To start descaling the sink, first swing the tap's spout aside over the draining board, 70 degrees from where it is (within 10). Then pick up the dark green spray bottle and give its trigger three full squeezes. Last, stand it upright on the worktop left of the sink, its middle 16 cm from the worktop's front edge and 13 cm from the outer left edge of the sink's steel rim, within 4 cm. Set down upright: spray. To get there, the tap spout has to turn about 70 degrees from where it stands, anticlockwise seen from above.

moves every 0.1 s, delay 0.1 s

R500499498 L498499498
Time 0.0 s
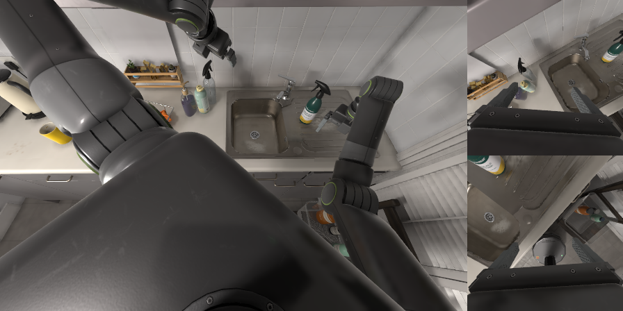C563 R593628330500600500571500430110e568599266 L487576378515576563583525451110e407518337

R500501498 L498501498
R500506498e502504501 L499505498e501505500
R500512498e502511501 L499511498e501510499
R500518498e502516501 L499517498e501516499
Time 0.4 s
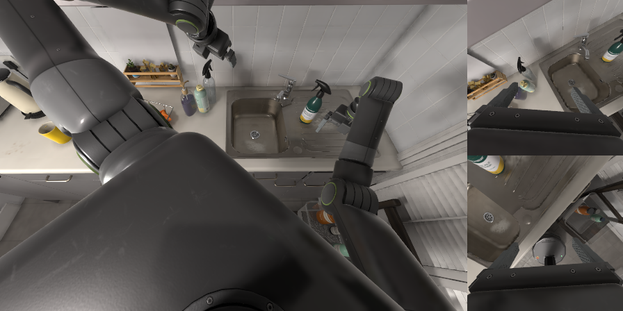C562 R593629330500600500571500430110e568598266 L487577378515576563583525451110e407518337

R500522498e501519501 L499522498e502516499
R500525498e501521500 L499525498e502516499
R500524498e501520501 L499523498e501519500
R500521498e501519501 L499520498e500521500
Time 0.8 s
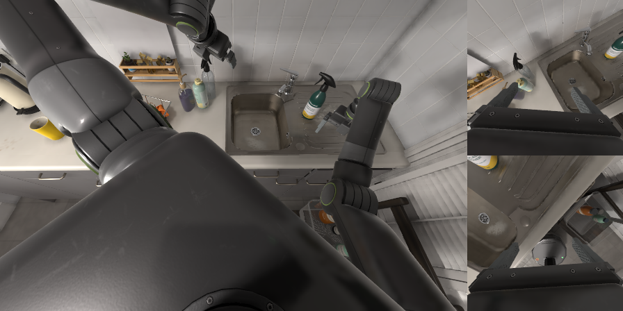C563 R593630330500600500571500430110e568598266 L487578378515576563583525451110e408516337

R499520498e501519501 L498520497e500521500
R499520498e501519501 L498520498e500520500
R500520498e502518501 L499519498e500521500
R500520498e502519501 L499520498e500522500
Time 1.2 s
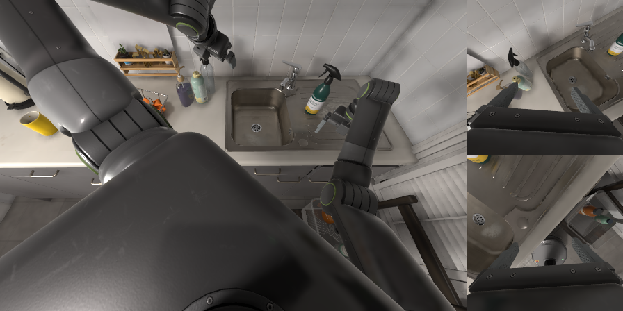C563 R593630330500600500571500430110e568599266 L487578378515576563583525451110e408515337

R500521498e502519501 L499521498e500522500
R500521498e501519501 L499521498e500522500
R500520498e502519501 L499520498e500522501
R500519498e502519501 L499519498e499523501
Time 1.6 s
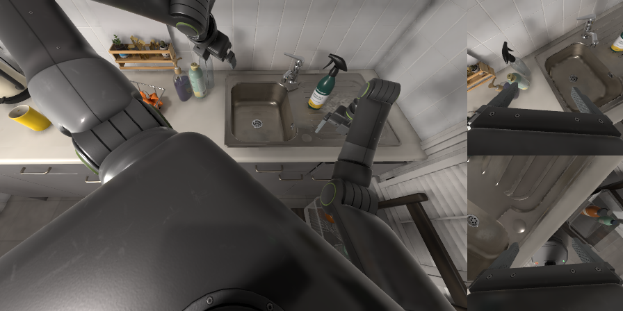C563 R593630330500600500571500430110e568599266 L487578378515576563583525451110e408515337

R500517499e502518502 L499516498e498526501
R500512499e502514502 L499511498e498524501
R500505498 L499505498
L498500498
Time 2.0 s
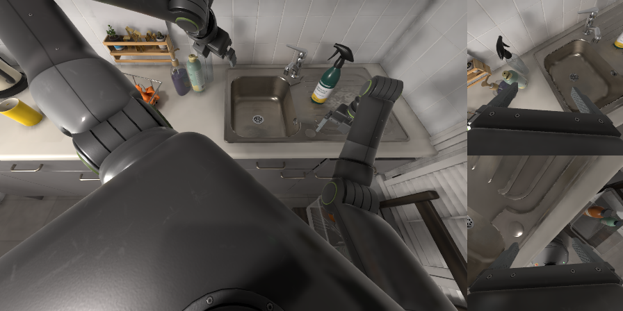C563 R593628330500600500571500430110e568599266 L487576378515576563583525451110e407517337

hold
hold
hold
hold
hold
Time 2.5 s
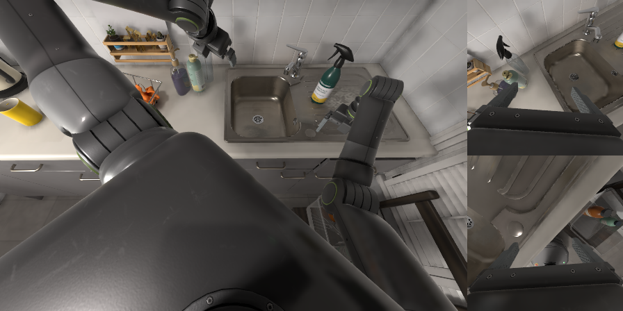C563 R593628330500600500571500430110e568599266 L487576378515576563583525451110e408518337

L500499499500500499500
L502500501501501498500e496517506
L505500503501502496500e494530508
L507501505500502495500e495536510
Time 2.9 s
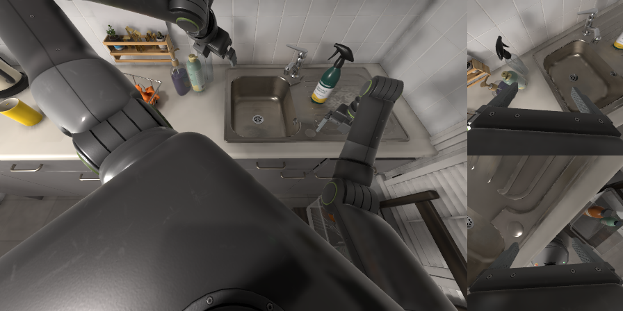C562 R593628330500600500571500430110e568599266 L487576378516576563583524450110e407521338

L509501506500502494500e498542511
L513502505501502493500
L516502505501503493500
L519503504500504493500
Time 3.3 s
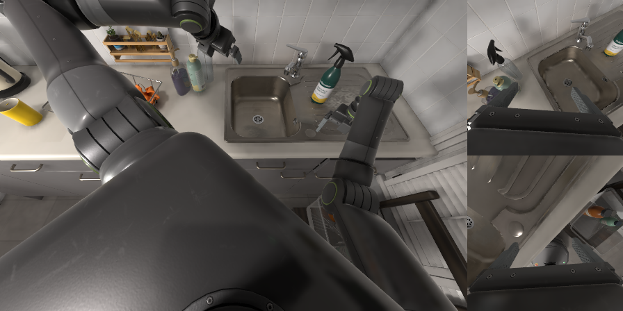C563 R593628330500600500571500430110e568599266 L492577381525574563584517448110e406539343

L521504502499504493500
L523505501499504493500
L525504499499504493500
L525503498499504494500
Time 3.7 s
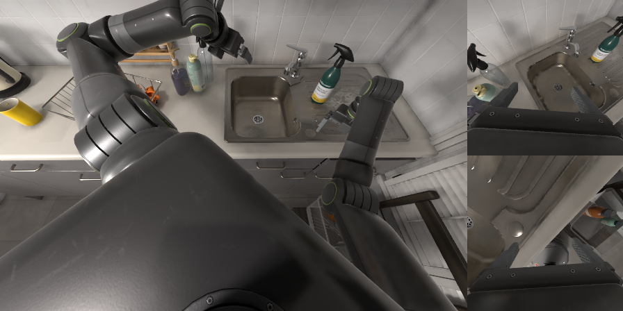C563 R593628330500600500571500430110e568599266 L501579383536571560582507442110e412561348

L524502497499504495500
L522502495498503496500
L517501495499503497500
L512500496500502498500
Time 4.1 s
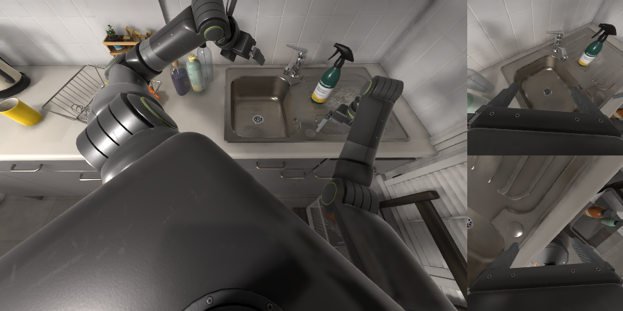C563 R593628330500600500571500430110e568599266 L512581383545570556578499438110e424578351

L506499497500501499500
L502499497
hold
hold
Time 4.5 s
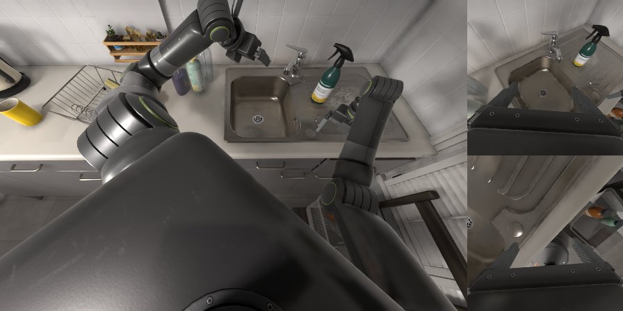C563 R593628330500600500571500430110e568599266 L515581382547569555577498436110e428583351

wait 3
L500498497
hold
hold
R500499498501500500472 L501499498500500500486
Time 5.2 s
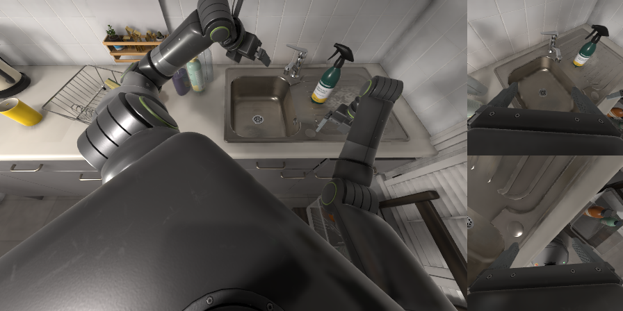C563 R593628330500600500571500430110e568599266 L516581382548569555577497436110e429583351

R502497498503498502500 L510501498
R505494499505495505500 L521502497502499499500
R509492499507492507500 L534503496503498499500
R511490498510491509500 L544504496503498499500
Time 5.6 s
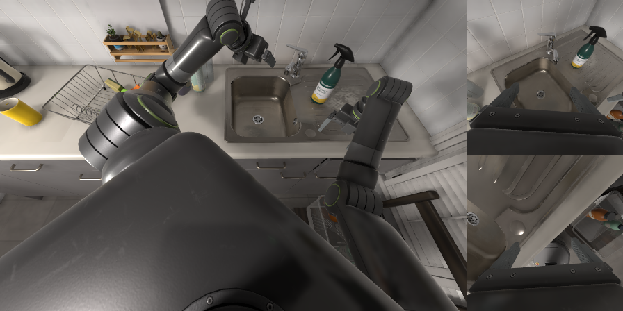C563 R595626330495600505575507434099e571600265 L522582381548568556578498437098e439591351

R511489498511490510500 L549505495503498498500
R511487498511490510500 L549505494503498498500
R510486498511490509500 L547505495503498498500
R509486498511489509500 L548505495504498498500
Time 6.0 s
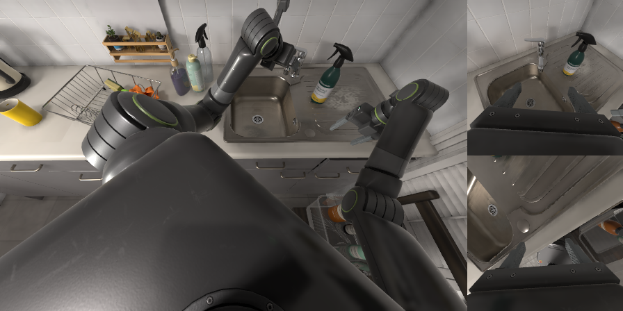C563 R599622330479596519581528449082e579600261 L543585380548564560579498439096e474609342

R509487498511489510500 L548505496504497498500
R511487498511490510500 L549506496504497498500
R511487497511490510500 L548510497504498498500
R510486497512490510500 L546515499505498497500
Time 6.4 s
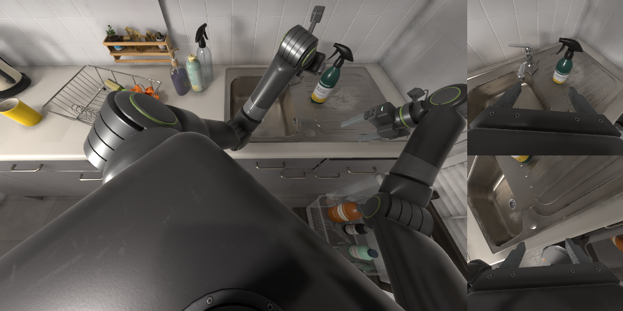C562 R604616330461588529583547469082e590598256 L564588379547560564581499442096e500614325

R510486497512490510500 L542521502505497497500
R510485498511489510500 L537527505505496497500
R510485498511489510500 L532533507506496496500
R510486497511490510500 L528537509506496496500
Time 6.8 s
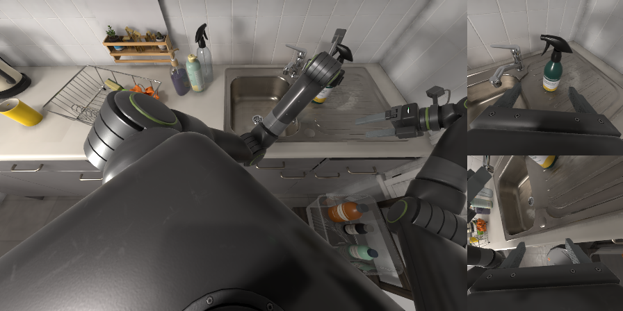C562 R608610330443574535577563491082e599593253 L582598380546554571584500446096e511616311

R509486496510491509500 L524537509506497496500
R508487497509491508500 L520534509505497496500
R506490497508493506500 L514526507504498497500
R503492498505496504500 L508517505503499498500
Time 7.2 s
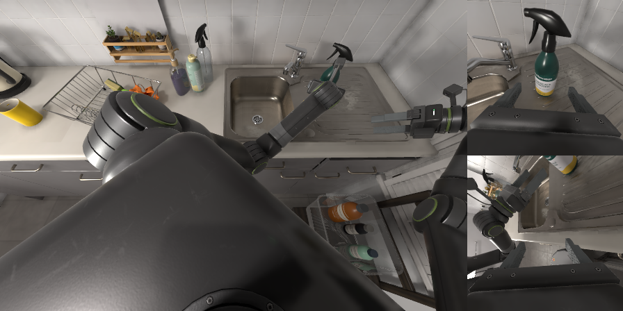C562 R613605329429560537568573512082e605585252 L593614384544546577586501450096e512617304

R500495498502498502500 L503509502501499498500
hold
hold
hold
hold
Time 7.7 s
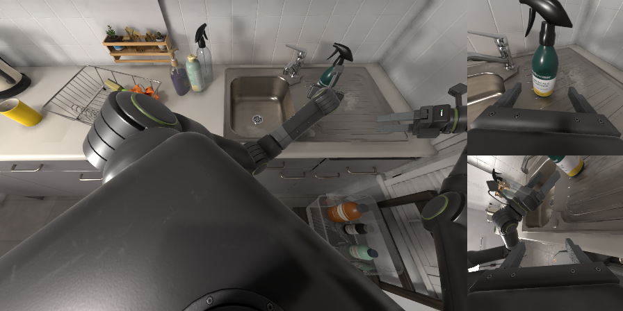C562 R614603328426557536565574516082e607582252 L595617385544544578587500451096e513617303

hold
R497499498 L498499501
R496499498 L497499502
R496499498
hold
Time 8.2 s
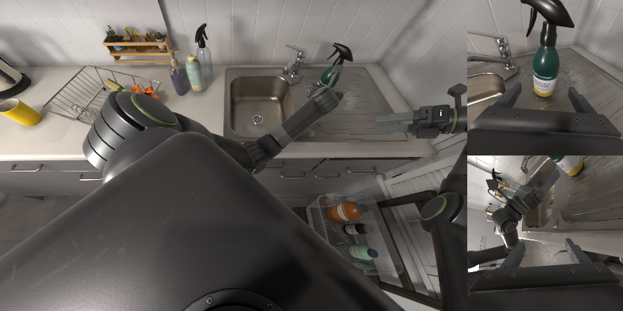C562 R614604328426557536565574516082e607582252 L595618386544544578587500451096e512618304

hold
L504503508503500498500
L509508517506500497500
L513510524507500496500
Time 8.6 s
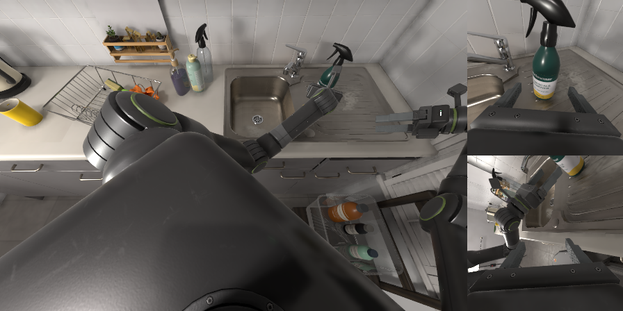C562 R614604328426557536565574516082e607583252 L596619388545541579587500451096e512617305

L515510527507500496500
L514508526505500497500
L511505523503500498500
L508502518
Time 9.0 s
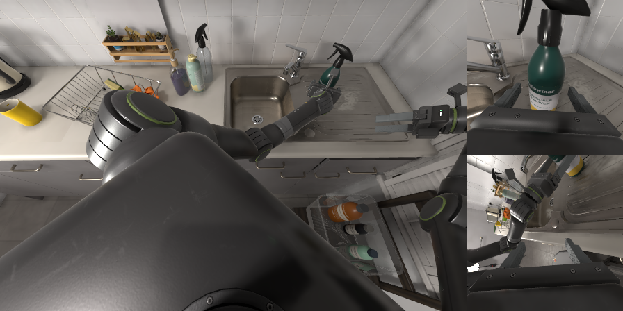C563 R614604328426557536565574516082e607583252 L603623400547532583587500451096e515611313

L506501512500500500462
L503499507
L500499503
hold
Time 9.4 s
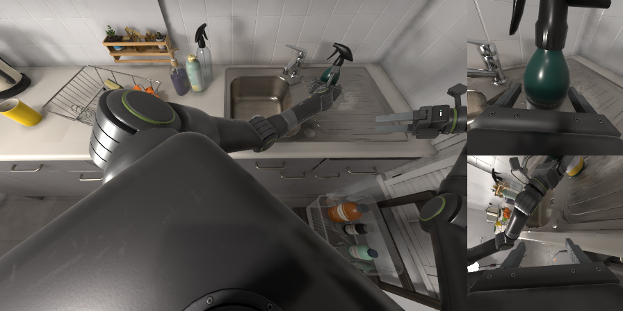C562 R613604328426557536565574516082e607583252 L606624405546531583587500451096e518605318

hold
hold
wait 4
L498498498
L498498497
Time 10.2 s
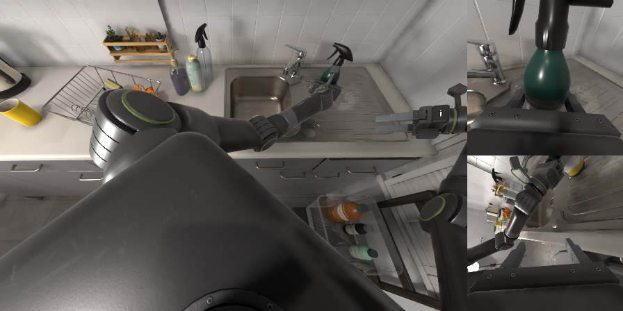C562 R613604328426557536565574516082e607583252 L606624405547531583587500451068e518604319

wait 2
L498497498
hold
L498496498
L499488498500501500500
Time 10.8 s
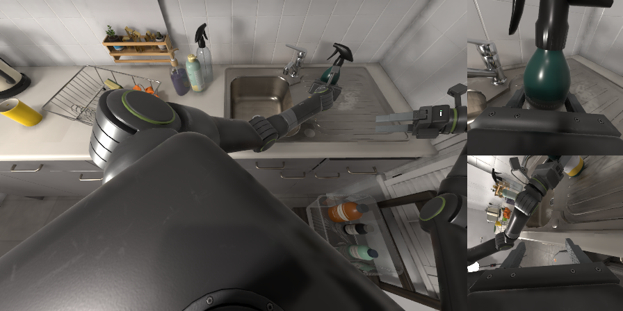C563 R613604328426557536565574516082e607583252 L606624405546531583587500451068e518605318

L502479495
L511479487501504499500
L521487476501507499500
L526493470500509500500
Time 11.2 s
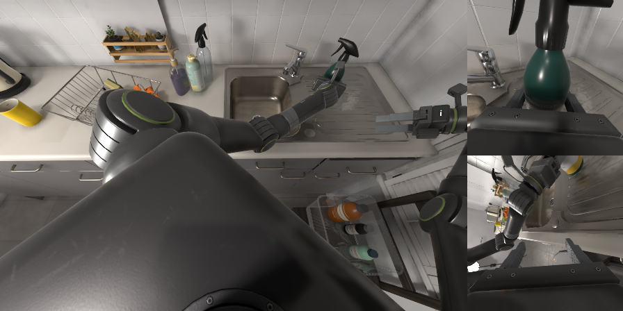C563 R613604328426557536565574516082e607583251 L608619402549531581586500448068e519605317

L528496469500509500500
L525498473500508500500
L521498477500507499500
L513502484500505499500
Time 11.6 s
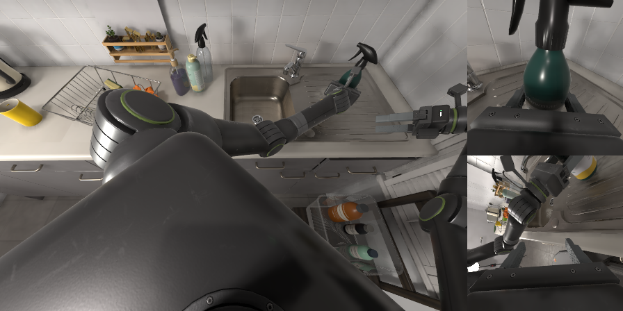C563 R613604328426557536565574516082e606583252 L620618390559531574578500438068e523603313

L506508490500503500500
L501510495
L498510498500501500500
L497505499
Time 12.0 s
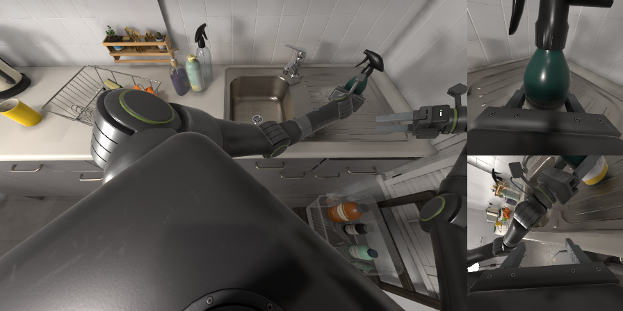C563 R613604328426557536565574516082e607583252 L625622386563531571575500434068e525602311

hold
hold
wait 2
L496498499
hold
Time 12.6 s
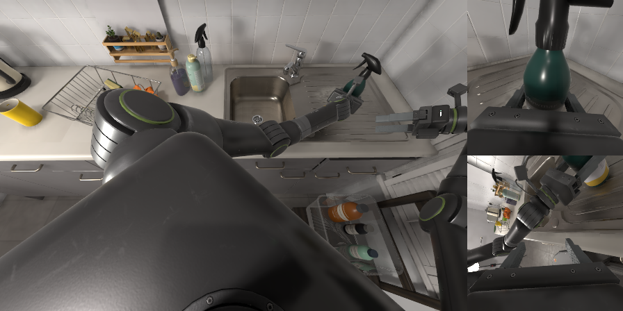C563 R613604328426557536565574516082e607583252 L625624386563531571575500433068e525602312

hold
hold
L497498500500500500528
hold
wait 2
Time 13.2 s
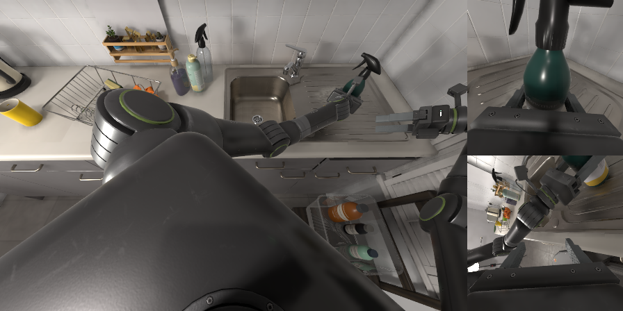C562 R613604328426557536565574516082e607583252 L625624386563531571575500433073e525602312

hold
hold
L493498494
L485495485
